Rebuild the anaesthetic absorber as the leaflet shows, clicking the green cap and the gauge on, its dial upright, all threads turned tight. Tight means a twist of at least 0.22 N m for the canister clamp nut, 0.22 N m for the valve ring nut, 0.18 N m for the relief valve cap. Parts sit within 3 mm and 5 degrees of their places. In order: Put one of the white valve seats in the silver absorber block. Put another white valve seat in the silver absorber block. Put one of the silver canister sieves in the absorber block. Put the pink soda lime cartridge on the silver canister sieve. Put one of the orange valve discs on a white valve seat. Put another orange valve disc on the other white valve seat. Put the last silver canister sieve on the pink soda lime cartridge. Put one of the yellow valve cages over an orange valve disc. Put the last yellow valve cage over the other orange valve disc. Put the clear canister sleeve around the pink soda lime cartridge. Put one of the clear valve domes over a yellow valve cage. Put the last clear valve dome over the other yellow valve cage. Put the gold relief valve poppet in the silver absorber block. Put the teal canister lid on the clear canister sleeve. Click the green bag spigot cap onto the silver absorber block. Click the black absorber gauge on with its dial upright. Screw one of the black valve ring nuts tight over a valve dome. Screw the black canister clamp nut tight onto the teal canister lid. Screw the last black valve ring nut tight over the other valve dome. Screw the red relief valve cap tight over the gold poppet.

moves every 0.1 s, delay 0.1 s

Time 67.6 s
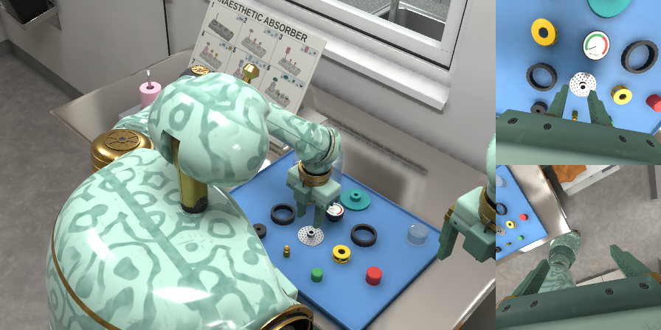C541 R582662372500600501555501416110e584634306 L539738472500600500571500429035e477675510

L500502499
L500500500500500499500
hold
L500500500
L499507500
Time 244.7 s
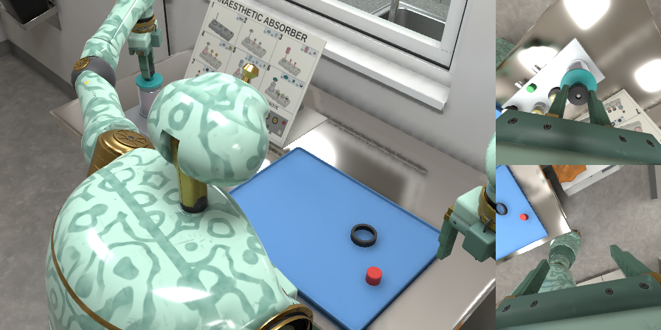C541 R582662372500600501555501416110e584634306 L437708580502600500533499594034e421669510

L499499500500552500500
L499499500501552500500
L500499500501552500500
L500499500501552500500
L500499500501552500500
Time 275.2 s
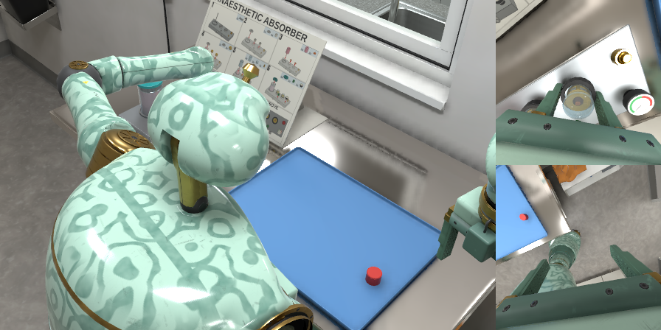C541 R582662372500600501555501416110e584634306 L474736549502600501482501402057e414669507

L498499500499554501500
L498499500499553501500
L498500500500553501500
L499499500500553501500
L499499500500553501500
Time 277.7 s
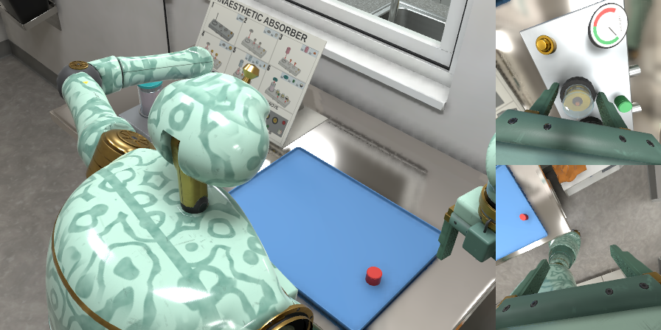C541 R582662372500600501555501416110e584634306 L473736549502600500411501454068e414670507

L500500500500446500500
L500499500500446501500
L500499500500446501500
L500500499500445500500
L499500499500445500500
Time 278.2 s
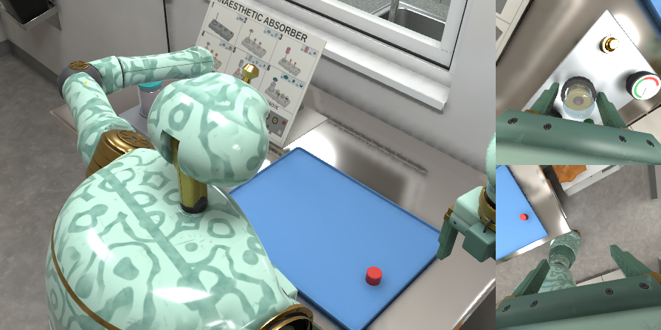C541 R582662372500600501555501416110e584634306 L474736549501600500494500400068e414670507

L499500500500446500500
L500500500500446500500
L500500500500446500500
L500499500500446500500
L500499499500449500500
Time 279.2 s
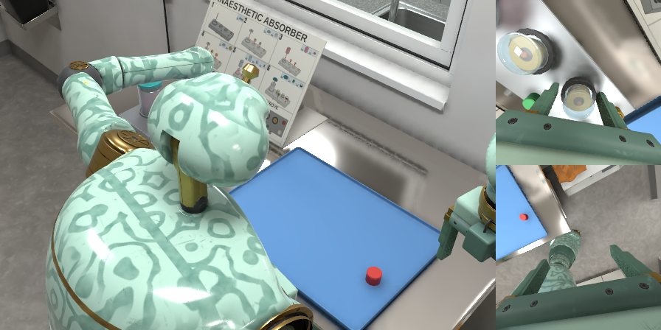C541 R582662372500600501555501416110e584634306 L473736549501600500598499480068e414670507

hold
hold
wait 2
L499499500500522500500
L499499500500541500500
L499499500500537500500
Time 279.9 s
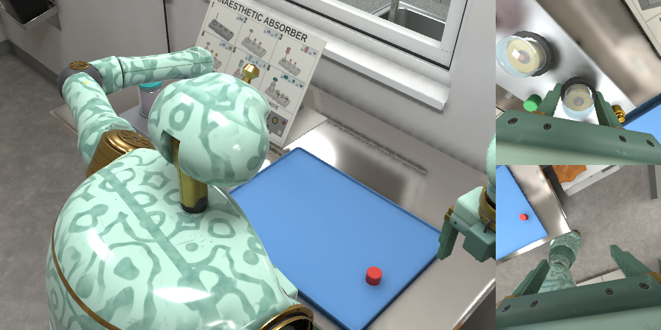C541 R582662372500600501555501416110e584634306 L474736549501600500591499459056e414670507

L499499500500526500500
L499499500500521500500
L499499500500520500500
L499499500500520500500
L499499500500521500500
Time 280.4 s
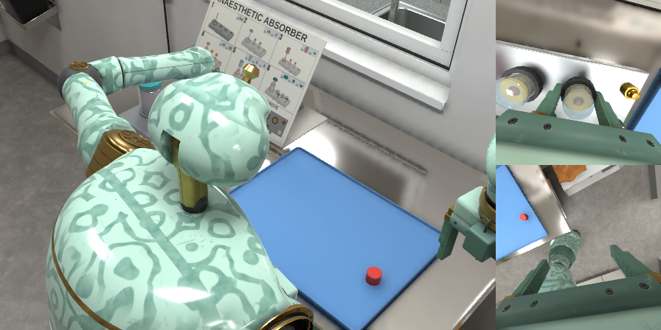C541 R582662372500600501555501416110e584634306 L474736549501600500562499422056e414670507

L499499500500521500500
L499499500500519500500
L499500500500500500500
hold
hold
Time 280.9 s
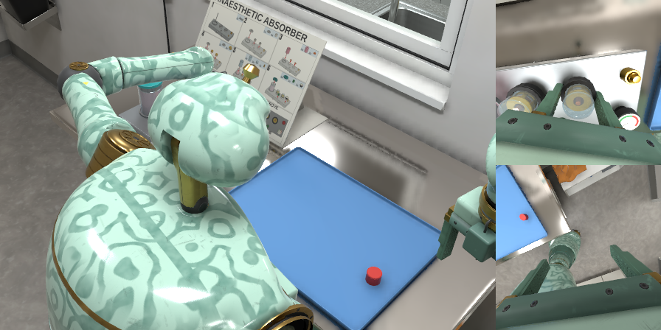C541 R582662372500600501555501416110e584634306 L474736549501600500546499411056e414670507

hold
hold
L499500500500501500500
L499500500500508500500
L500500500500513500500
L500500500500510500500
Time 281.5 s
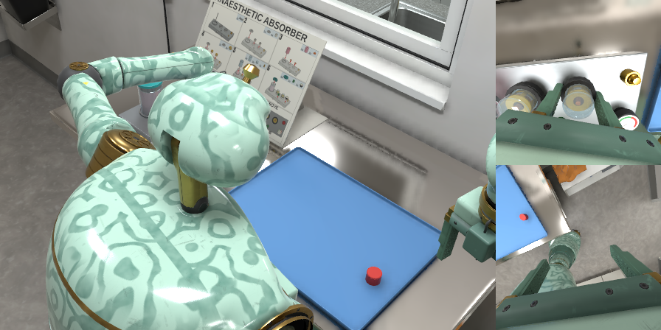C541 R582662372500600501555501416110e584634306 L474736549501600500540500408056e414670507

hold
hold
hold
hold
L499500500500502500512
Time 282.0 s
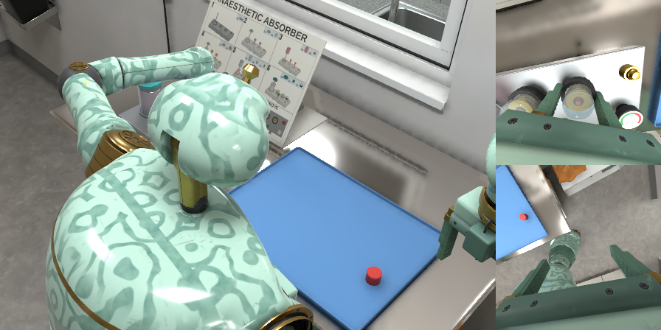C541 R582662372500600501555501416110e584634306 L474736549501600500535500406056e414670507

hold
hold
L500499499
L500493499
L500481500
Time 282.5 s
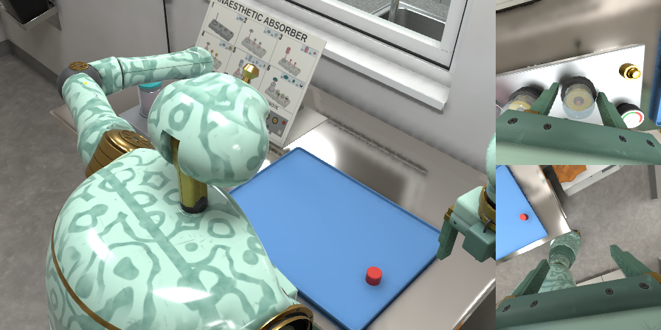C541 R582662372500600501555501416110e584634306 L473735549501600500534500406068e414670507

L501468499
L502456498
L510460488500498500482
L523476473500494500500
L533492463500491500500
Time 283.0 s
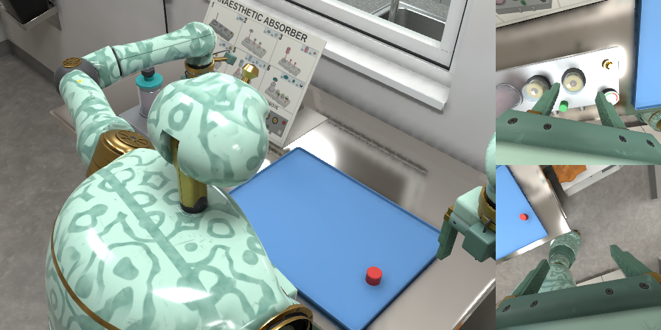C541 R582662372500600501555501416110e584634306 L478717543502600501538500407050e414667507

L537500459499490501500
L537503458499490500500
L536505459499490500500
L536506460499491500500
L536505459500491499500
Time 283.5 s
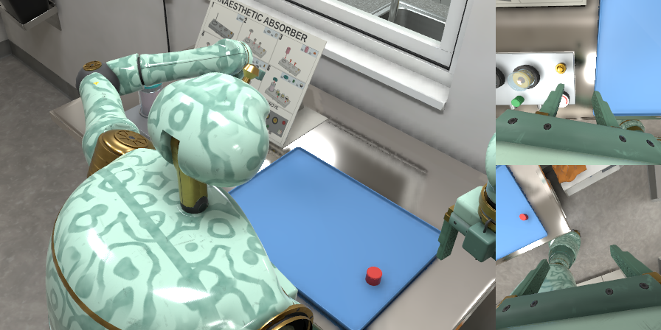C541 R582662372500600501555501416110e584634306 L498719521501600500554500416050e426673512

L536505459500490499500
L536506459499490500500
L536506459499491500500
L536506459500491499500
L536505459500490499500
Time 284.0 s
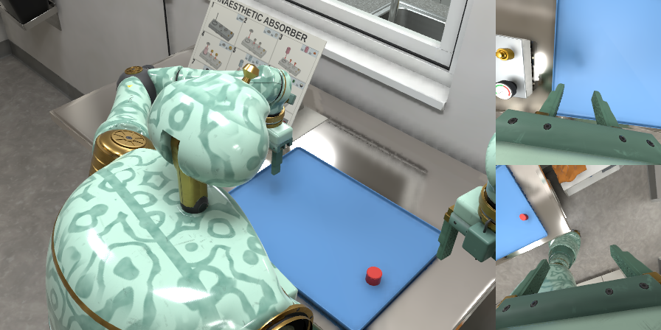C541 R582662372500600501555501416110e584634306 L518722498501600500568500427050e448678515

L535505460499490500500
L536506460499491500500
L536506459500491499500
L535505459500490499500
L535505460500490499500
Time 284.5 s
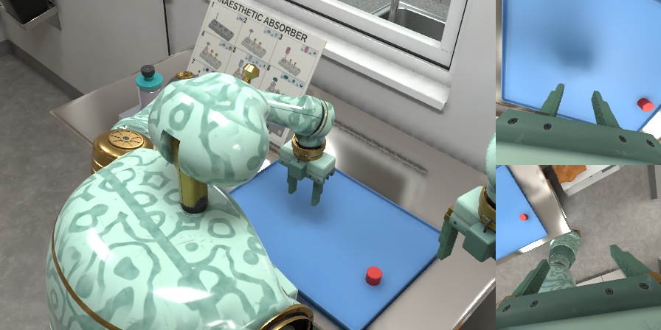C541 R582662372500600501555501416110e584634306 L538726476500600500581500441050e474679510

L536506460500491499500
L536506459499491499500e544504476
L536507460499490499500e543505472
L535508460500490499500e540504470
L534509461500491499500e536505468
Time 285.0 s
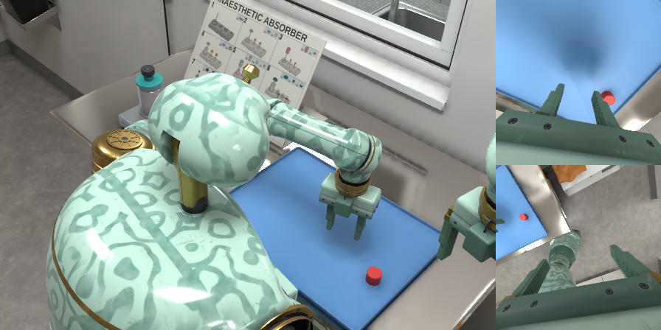C541 R582662372500600501555501416110e584634306 L558730453500600500590500457050e499680496

L532512464500492499500e531507467
L525513472499493499500
L515513484
L506510494500499499500
L502505498
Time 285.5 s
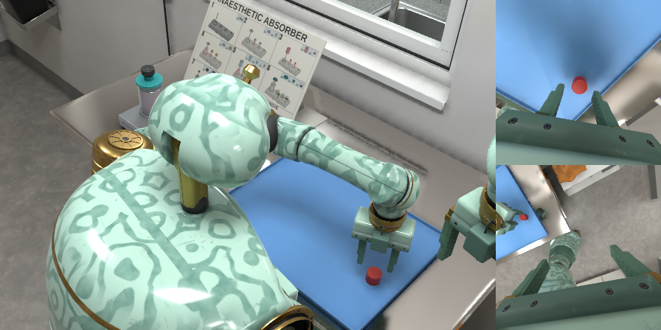C541 R582662372500600501555501416110e584634306 L569736441500600500594500466050e510683483

hold
hold
hold
L499506501
L499513501
L500517501
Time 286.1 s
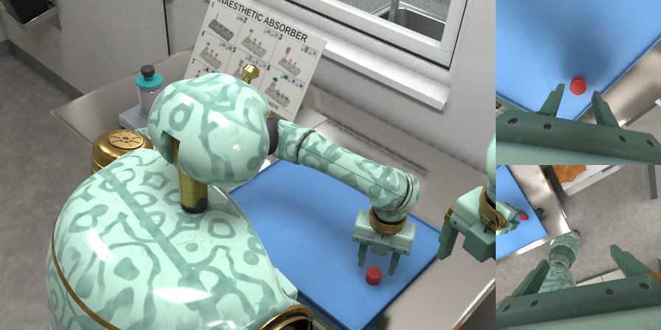C541 R582662372500600501555501416110e584634306 L569738441500600500594500466050e510685483

L500518500
L499514500
L499508500500500499500
L500503500
hold
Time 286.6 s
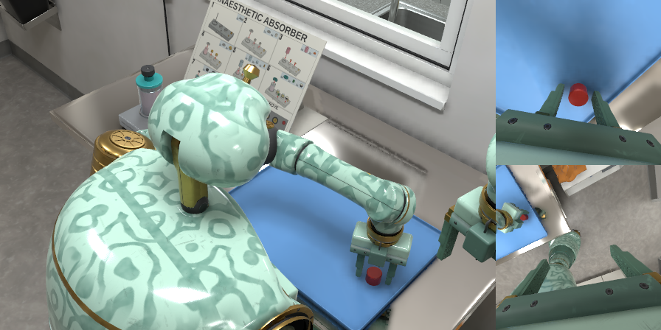C541 R582662372500600501555501416110e584634306 L569745441501600500594499466050e509689482

hold
L499499499500500500469
hold
hold
L500500500
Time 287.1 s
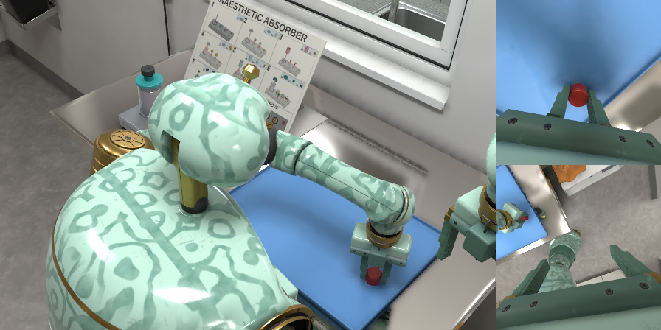C541 R582662372500600501555501416110e584634306 L569746441501600500594499466031e509689482

hold
hold
L496490505
L491479511500499500500
L481476523500493500500
L472478534500486500500e473486533
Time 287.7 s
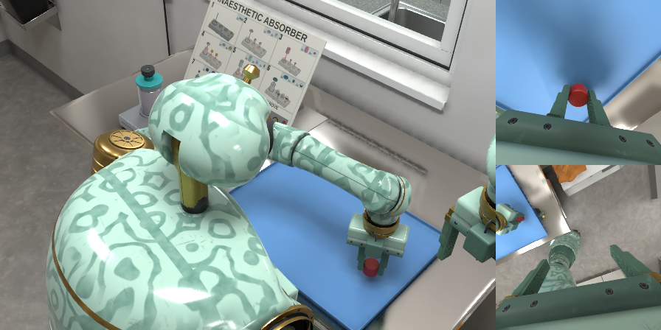C541 R582662372500600501555501416110e584634306 L565739446502600500596498471031e505684489

L467482540499484501500e466488535
L466487542499484501500e463488533
L466491542500483501500e460489530
L465493542500483501500e457491527
L464493543500483501500e456492523
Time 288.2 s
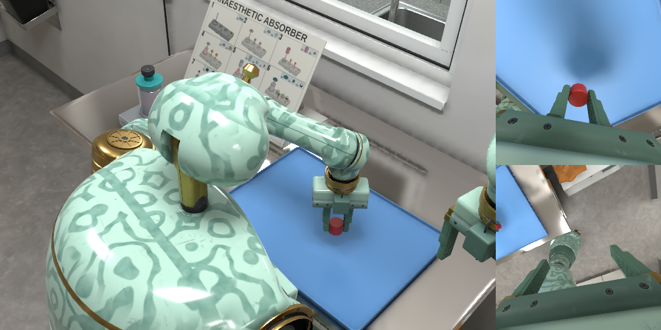C541 R582662372500600501555501416110e584634306 L547732469502600500600498501031e483679507

L465494543500483501500
L465494543500484501500
L465494543500484501500
L465494543500483501500
L465494543501483501500
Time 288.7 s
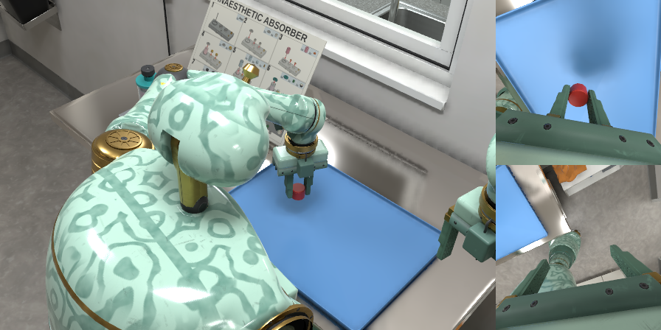C541 R582662372500600501555501416110e584634306 L528729492502600500595499532031e458674515

L465494543501484500500
L465494543500484500500
L465494542500483500500
L466494542500484501500
L466495543501484501500
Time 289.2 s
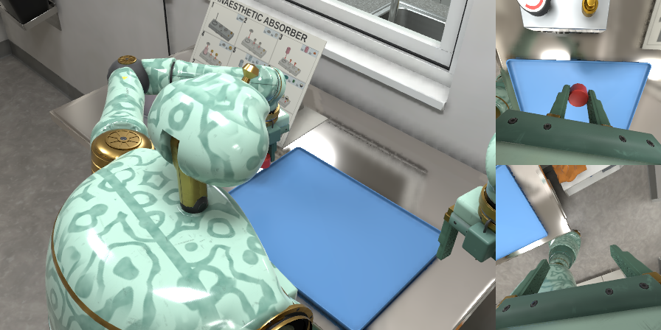C541 R582662372500600501555501416110e584634306 L509726516502600500580499560031e435670514

L466497542501484500500
L467500540500484500500
L470503536500486500500
L479507525501491500500
L489508514501496501500
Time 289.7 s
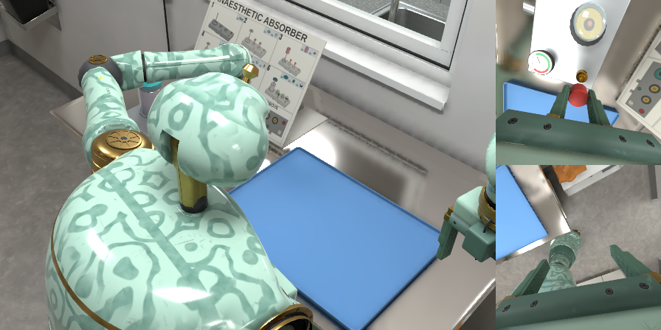C541 R582662372500600501555501416110e584634306 L493727536502600500562499579031e423669511

L495505506
hold
hold
hold
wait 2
L501500499
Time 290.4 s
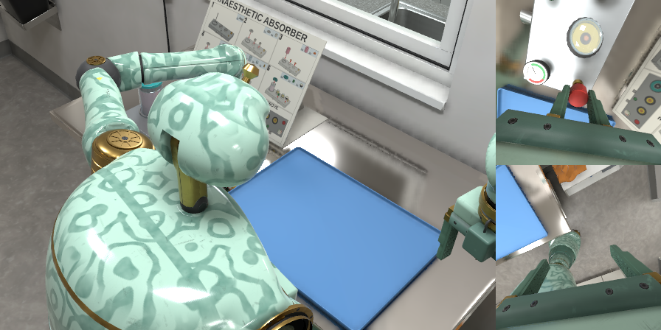C541 R582662372500600501555501416110e584634306 L492728538501600501561499579031e423669511

hold
hold
L500499499
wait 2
L499501499
L499503499
L499504500
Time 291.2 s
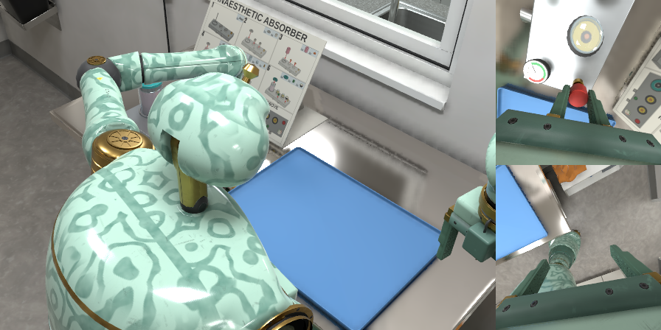C541 R582662372500600501555501416110e584634306 L492729537501600501561499579031e423669511

L500505500
L500505500
L500505500
L500505499
L499505499
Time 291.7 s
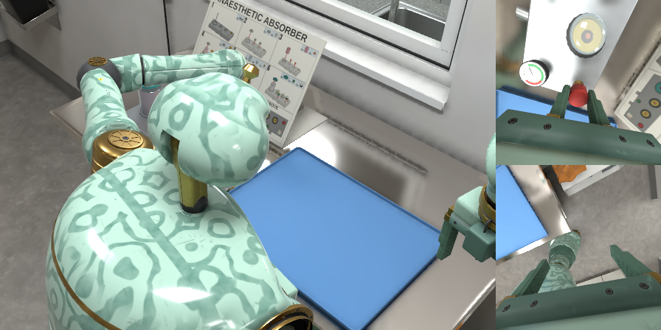C541 R582662372500600501555501416110e584634306 L492732537501600501561499579031e424670511

L499505500
L500505500
L500506499
hold
hold
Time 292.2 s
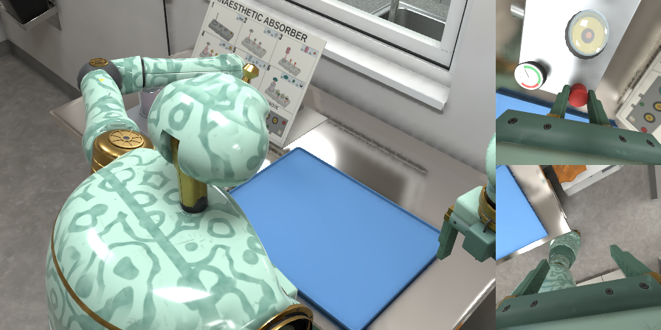C541 R582662372500600501555501416110e584634306 L492734538501600501561499579031e424670511

L500502499500522500500
L500502499500545500500
L500502499500553500500
L500502499500554500500
L500502499500553500500
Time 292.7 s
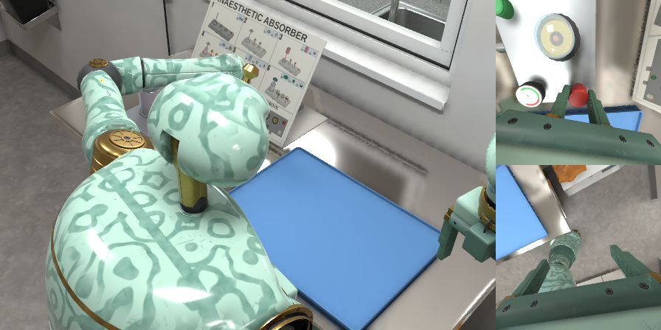C541 R582662372500600501555501416110e584634306 L492734538501600501596498528031e423671511

L499501499500553501500
L499501499500554501500
L499501499500554501500
L499501499500553501500
L499501499500554501500
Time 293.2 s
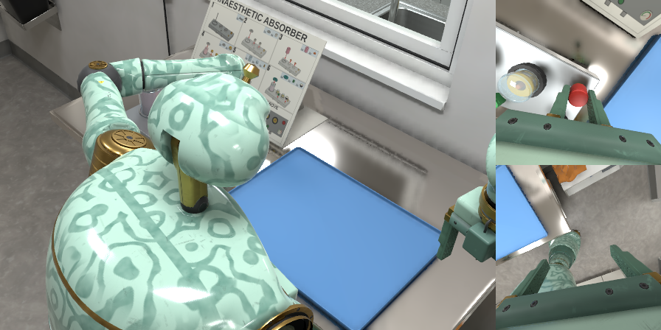C541 R582662372500600501555501416110e584634306 L492734538502600500574499433031e423672511

L499500499501554501500
L499500499501553501500
L499500499501553501500
L499500500501551501500
L499500500501539501500
